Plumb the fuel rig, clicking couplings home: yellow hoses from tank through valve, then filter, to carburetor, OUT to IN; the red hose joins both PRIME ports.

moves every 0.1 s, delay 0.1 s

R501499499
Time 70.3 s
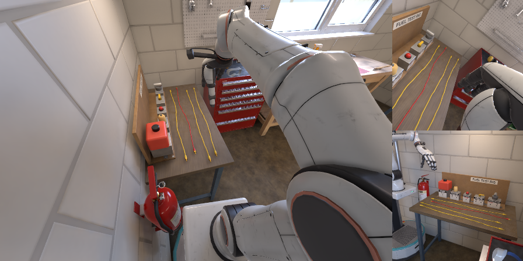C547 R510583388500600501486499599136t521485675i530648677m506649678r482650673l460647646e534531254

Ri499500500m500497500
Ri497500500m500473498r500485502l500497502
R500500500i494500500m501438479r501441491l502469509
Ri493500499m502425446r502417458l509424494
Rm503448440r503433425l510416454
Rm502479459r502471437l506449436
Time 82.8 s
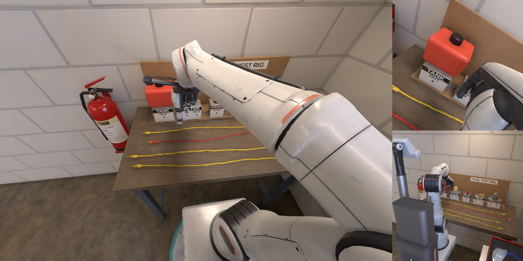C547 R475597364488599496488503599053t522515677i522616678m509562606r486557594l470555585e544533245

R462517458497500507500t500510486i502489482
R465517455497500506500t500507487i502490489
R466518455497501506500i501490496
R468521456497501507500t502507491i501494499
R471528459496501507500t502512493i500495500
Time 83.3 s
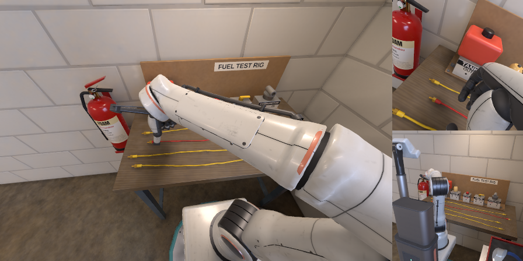C547 R456606343479597493489505599030t522528662i524597657m509562606r486557594l470555585e555536246

R475534464496500506500
R484531477t501507499i500497500
R493524489t500501500i500499500
R498512497499500501500t500504498i501493497m500500498r499501498l500500498
Rt500499500i500499500m500501500r499500500l500500499
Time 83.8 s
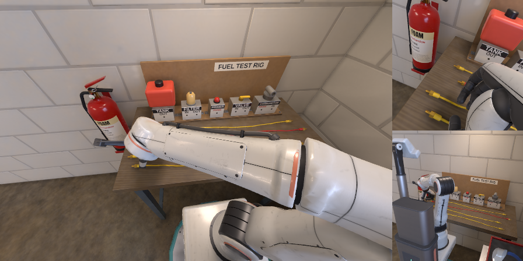C547 R442622325471595489490508599014t524541655i524592657m509561606r486557594l470555585e558535251

Rt501502499i501496499
Rt500500501i499502501m500500501r500500501l500500501
Rm500500501
hold
R498502499i500501500
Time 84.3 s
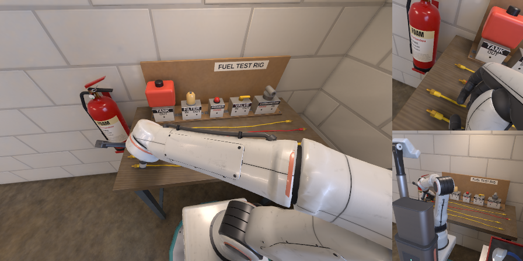C547 R442623325470595489490508599012t524542655i525590657m509562605r486557594l469555585e557535251

R493507497
R489512496500501500500
R486515495
R487518495
R490520496
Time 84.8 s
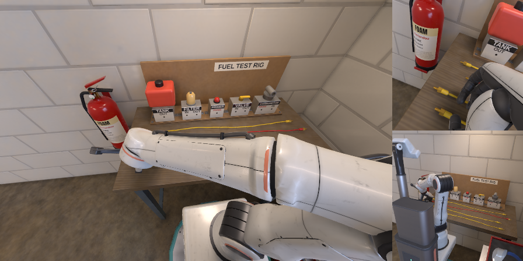C547 R437629323470595489491509599013t524542655i525591657m509562606r486557594l469555585e553534255

R493518497499501501500
R497511499
R499505500
hold
hold
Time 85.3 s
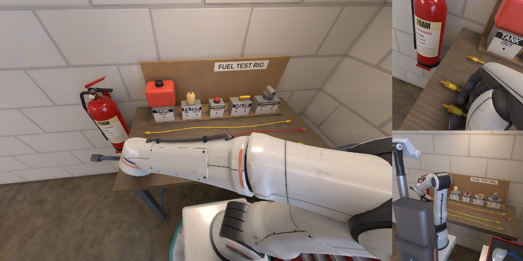C547 R434636322469595489492509599013t524542655i525591656m509562606r486557594l469555585e548532258

hold
hold
hold
R501501500500499500500
hold
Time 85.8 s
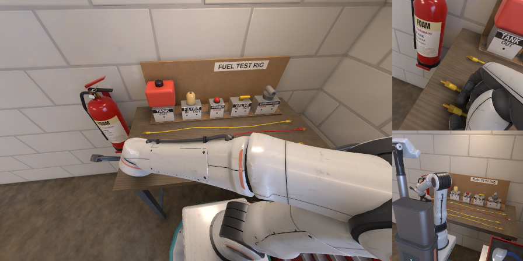C547 R434636322469595489492509599013t524542655i525591656m509562606r486557594l469555585e548532258

hold
hold
R500501500
hold
hold
